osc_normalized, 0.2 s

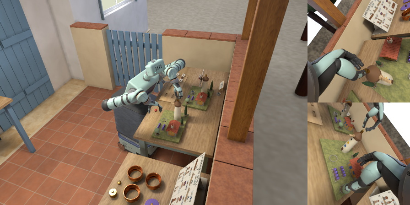R 472 -334 202, 0 0 -100, 71 71 0, 69, tips 13 -2 105, 20 80 105, 5 80 105. L 556 -134 242, 0 0 -100, -96 27 0, 10, tips 13 -29 103, 20 -52 105, 5 -52 105. Base. Camera 1211 -1339 1231, -47 64 -60, 82 57 -4

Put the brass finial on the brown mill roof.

[0.000, 0.000, 0.000, 0.000, 0.000, 0.000, -0.70, 0.000, 0.000, 0.000, 0.000, 0.000, 0.000, 0.000, 0.000, 0.000, 0.000, 0.000, 0.000, 0.000, 0.000, 0.000, 0.83, 0.000, -0.036, -0.002, 0.001, 0.039, 0.008, 0.000, 0.038, -0.001, 0.000, 0.000, 0.000]
